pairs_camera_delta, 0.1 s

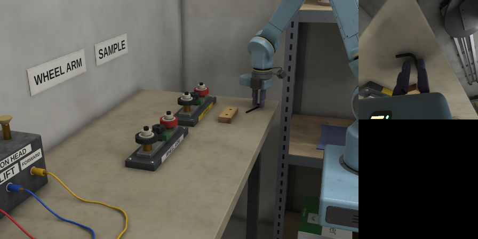R 275 -57 1429, 2 93 36, 72 24 -65, 17. Camera 1337, -3 -93 -36

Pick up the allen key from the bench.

position x=+0 y=+6 z=+2
